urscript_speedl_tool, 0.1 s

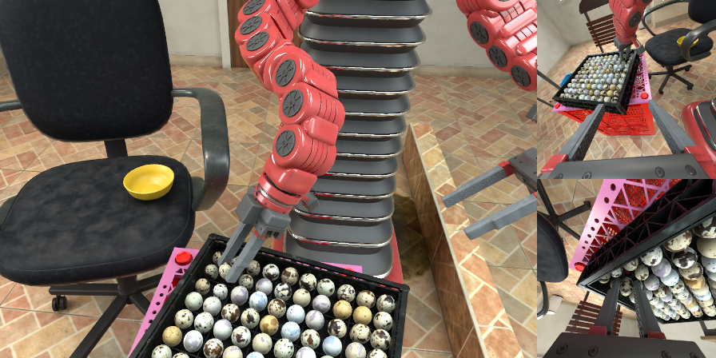R -66 525 446, -50 83 -24, 43 0 -90, 24. L 289 417 456, -82 57 -9, 3 20 98, 80. Camera 1278, 0 61 79, 100 0 0

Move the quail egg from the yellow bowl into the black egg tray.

speedl(in_tool([0.004, 0.001, 0.011, 0.00, 0.00, 0.00]), a=5) # right
rq_move(182) # right
speedl(in_tool([0.000, 0.000, 0.000, 0.00, 0.00, 0.00]), a=5) # left
rq_move(0) # left
